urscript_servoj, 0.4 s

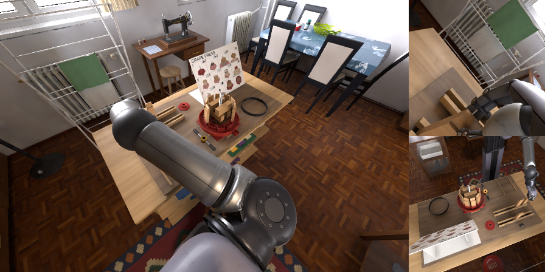R joints 108 -16 -29 60 62 -21 -31, 693 -154 141, 3 -1 -100, 100 -9 3, 18, tips 12 24 105, 19 55 105, 6 55 105, -8 33 55. Torso joints 820. Base. Head -46 53. Camera 103 -54 684, 42 -43 -80, -72 -70 0
servoj([1.8795, -0.2857, -0.5104, 1.0388, 1.0825, -0.3694, -0.5465])
rq_move(199)
set_thumb([0.012, 0.024, 0.105])
set_index([0.019, 0.055, 0.105])
set_middle([0.006, 0.055, 0.105])
set_ring([-0.008, 0.033, 0.055])
set_torso([0.820])
set_base([0.000, 0.000, 0.0000])
set_head([-0.7980, 0.9252])

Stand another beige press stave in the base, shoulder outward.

servoj([1.8821, -0.2798, -0.5012, 1.0453, 1.0869, -0.3620, -0.5607])
rq_move(198)
set_base([0.000, 0.000, -0.0003])
